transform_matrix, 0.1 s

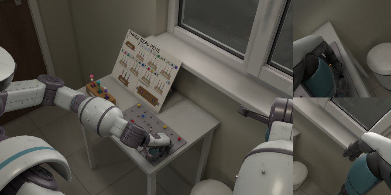R 594 -582 1175, -1 0 -100, 100 0 -1, 119, tips 21 -14 152, 30 130 154, 6 130 155. L 655 -165 728, 6 -1 -100, -97 23 -6, 6, tips 24 -39 133, 27 -77 136, 8 -55 93. Base. Camera -16 -640 1823, 57 47 -67, 64 -77 0
right matrix: 0.000 1.000 -0.008 0.594 1.000 0.000 0.001 -0.582 0.001 -0.008 -1.000 1.175; gripper: 0.119; thumb: 0.021 -0.014 0.152; index: 0.030 0.130 0.154; middle: 0.006 0.130 0.155
left matrix: -0.227 -0.972 0.059 0.655 -0.974 0.226 -0.013 -0.165 -0.001 -0.060 -0.998 0.728; gripper: 0.006; thumb: 0.024 -0.039 0.133; index: 0.027 -0.077 0.136; middle: 0.008 -0.055 0.093
base: 0.000 0.000 0.000

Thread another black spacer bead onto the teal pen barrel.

left matrix: -0.227 -0.972 0.059 0.655 -0.974 0.226 -0.013 -0.165 -0.001 -0.061 -0.998 0.728; gripper: 0.003; thumb: 0.024 -0.043 0.133; index: 0.027 -0.074 0.136
